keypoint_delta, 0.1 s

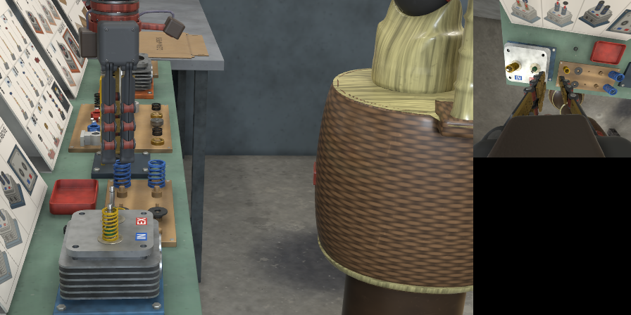R -154 357 1016, 0 100 -1, -28 1 96, 31. Camera 534, 2 34 94, 100 -5 0

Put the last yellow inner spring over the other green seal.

R497523538499499502499499502
